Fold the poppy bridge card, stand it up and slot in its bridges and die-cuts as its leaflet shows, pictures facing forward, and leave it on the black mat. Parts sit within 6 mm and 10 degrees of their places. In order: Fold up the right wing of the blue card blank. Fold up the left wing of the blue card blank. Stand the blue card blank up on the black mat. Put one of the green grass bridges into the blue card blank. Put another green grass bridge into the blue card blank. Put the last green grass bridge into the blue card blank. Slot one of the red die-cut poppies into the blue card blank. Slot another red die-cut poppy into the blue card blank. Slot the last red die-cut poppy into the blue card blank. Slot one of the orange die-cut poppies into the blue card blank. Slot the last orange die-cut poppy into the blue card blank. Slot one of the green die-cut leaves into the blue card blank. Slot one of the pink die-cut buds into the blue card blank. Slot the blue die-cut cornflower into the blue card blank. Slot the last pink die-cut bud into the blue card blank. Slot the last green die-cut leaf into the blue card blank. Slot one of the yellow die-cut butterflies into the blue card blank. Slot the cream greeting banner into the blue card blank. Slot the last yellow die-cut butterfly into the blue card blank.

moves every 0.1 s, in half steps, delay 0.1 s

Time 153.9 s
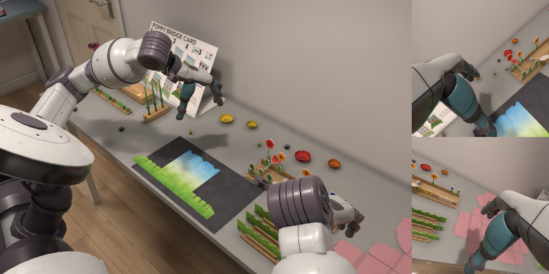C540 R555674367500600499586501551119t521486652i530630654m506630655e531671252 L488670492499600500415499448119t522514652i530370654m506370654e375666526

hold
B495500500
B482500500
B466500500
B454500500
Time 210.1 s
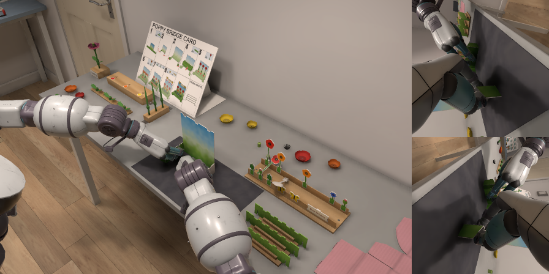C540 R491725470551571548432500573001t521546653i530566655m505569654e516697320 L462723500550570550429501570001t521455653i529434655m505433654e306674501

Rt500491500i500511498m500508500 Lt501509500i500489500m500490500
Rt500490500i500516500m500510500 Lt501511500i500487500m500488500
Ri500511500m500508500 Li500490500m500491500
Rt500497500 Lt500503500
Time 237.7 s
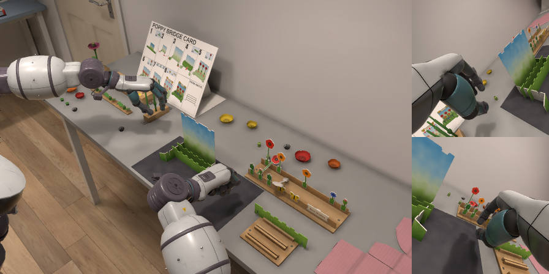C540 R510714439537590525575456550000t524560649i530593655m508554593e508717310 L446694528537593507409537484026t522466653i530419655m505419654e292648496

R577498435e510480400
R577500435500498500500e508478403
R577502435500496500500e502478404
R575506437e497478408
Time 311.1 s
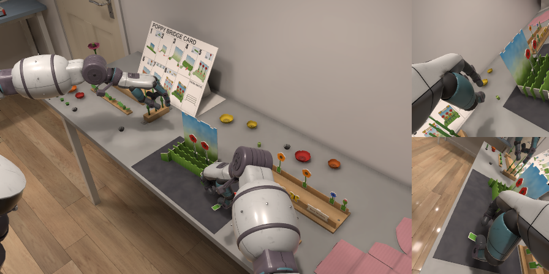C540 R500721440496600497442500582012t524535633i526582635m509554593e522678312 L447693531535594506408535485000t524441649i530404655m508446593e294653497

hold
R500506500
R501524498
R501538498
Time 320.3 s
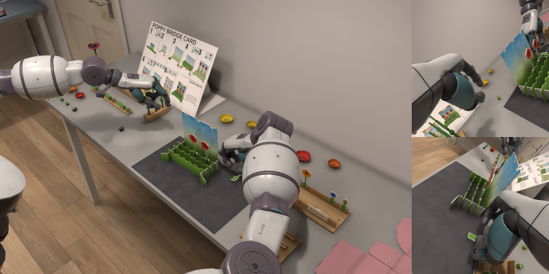C540 R518720470497600497432500573013t524534633i526581635m509554593e514673348 L447694532536593507408537484000t524441649i530404655m508446593e294652497

R500504500
R501520498499500502500
R501536498499502504500
R503542500
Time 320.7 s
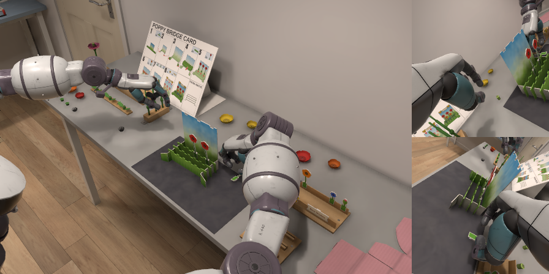C540 R518722470497600497432500573013t524534633i526581635m509554593e514674348 L447694532536593507408537484000t524441649i530404655m508446593e294652497

R501540498
R498536499 L500500500
R498528499e498510499
R500516500e500500500
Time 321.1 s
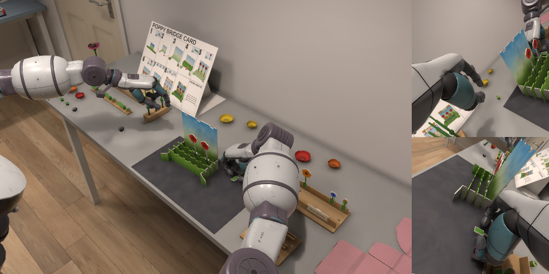C540 R518731470495600497432499574013t524534633i526581635m509554593e513680348 L447694532536593507408537484000t524441649i530404655m508446593e294652497

R500508500
hold
hold
R500504500t500503501i500497501
R500502500t500505501i500496501
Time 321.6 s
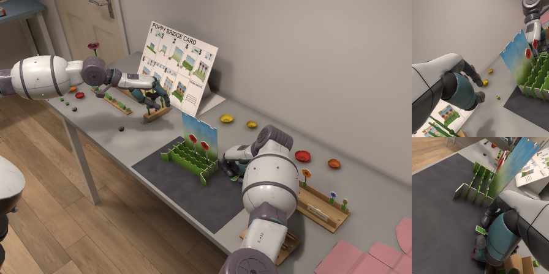C540 R518732470495600497433499574013t524534633i526581635m509554593e513679348 L447694532536593507408537484000t524441649i530404655m508446593e294652497

R500502500t500505500i500496500
Ri501495500
R501502498i501495500
Rt500501500
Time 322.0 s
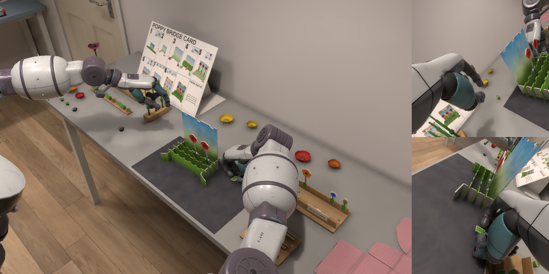C540 R517732470495600497432499574006t524539633i526577635m509554593e513679348 L447694532536593507408537484000t524441649i530404655m508446593e294652497

Rt500502500i500495500
Rt500503500i500495500
Rt500500499i500499500
Rt500502499i500499499m500500498
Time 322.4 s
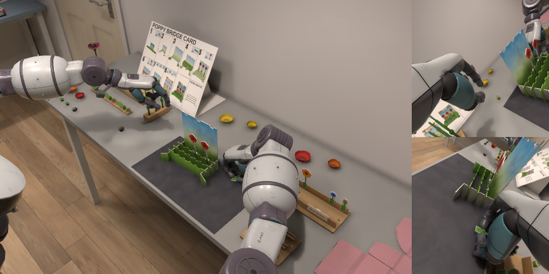C540 R517732470495600497432499574002t524540634i527572636m509554593e513679348 L447694532536593507408537484000t524441649i530404655m508446593e294652497

Rt500503498i500498498m500499496
Rt501504499i501497499
Rm500500496
Rm500500496
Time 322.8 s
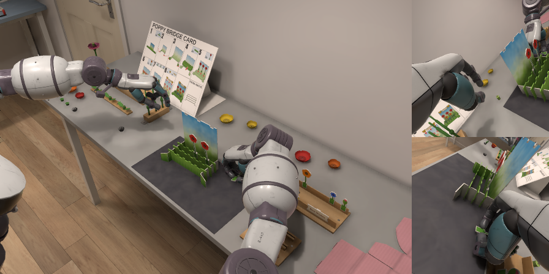C540 R517732470496600497432499574001t524541633i527573635m509553589e513679348 L447694532536593507408537484000t524441649i530404655m508446593e294652497

Rt500503499m500500496
Rm500500497
hold
Rm500501498
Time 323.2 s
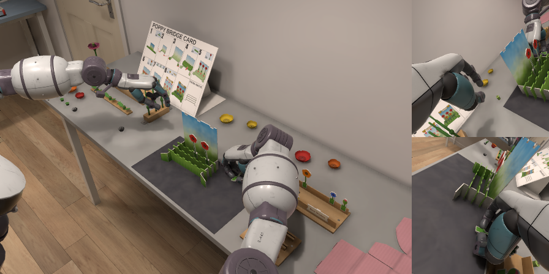C540 R518732470496600497432499574001t524541633i527573635m509554585e513679348 L447694532536593507408537484000t524441649i530404655m508446593e294652497

hold
R500498500
R502492501
R502488501i500496498
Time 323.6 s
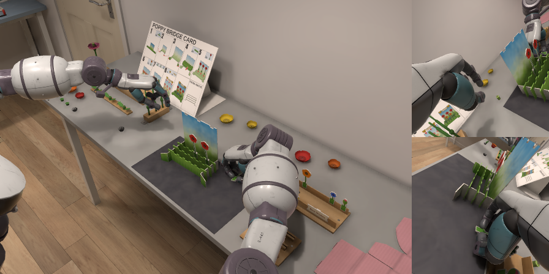C540 R517732470495600497432499574001t524542633i527573635m509555583e513679348 L447694532536593507408537484000t524441649i530404655m508446593e294652497

R500484500
R500470500i500496498
R502454501
R502444501
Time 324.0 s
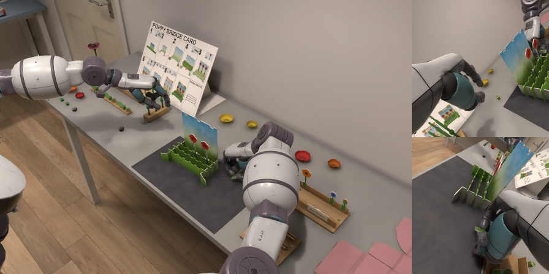C540 R518726470496600497433499574000t524543632i527571635m509555583e513676348 L447694532536593507408537484000t524441649i530404655m508446593e294652497

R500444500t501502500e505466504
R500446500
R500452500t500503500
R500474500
